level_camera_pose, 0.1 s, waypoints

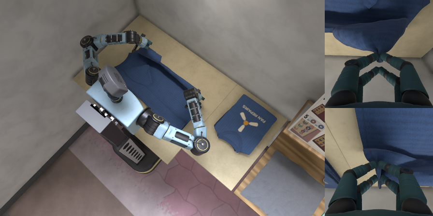R 82 1616 629, 23 94 26, -76 0 65, 0, tips 18 -9 128, 19 5 127, -19 9 128, -19 -8 128. L -244 1515 1001, 30 88 36, -76 0 65, 0, tips 19 9 129, 19 -6 128, -19 -5 128, -19 5 128. Base. Camera 1700, -9 94 33, 100 9 0
R521904407523594526424500565000t500500500i500500500m500500500r500500500 L439879500530588536424500565000t500500500i500500500m500500500r500500500 B500500500

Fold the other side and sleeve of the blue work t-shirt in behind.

R520904407522594525424500565000t500523486i500467474m500464472r500536472 L439879500530588536424500564000t500488494i500517490m500517491r500483490 B499500500
